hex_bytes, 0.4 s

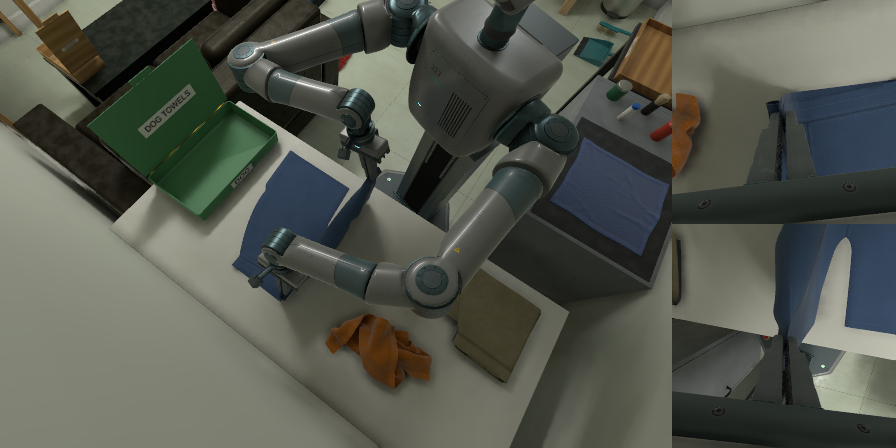R 131 858 467, 26 96 -13, -74 28 61, 5. L -124 972 144, -7 97 -23, -82 7 57, 6. Base. Camera 1112, 3 94 34, 100 -3 0

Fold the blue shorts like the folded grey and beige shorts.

828AB67018817E3824FFF7FE97F7C782C8727FDF70800800800
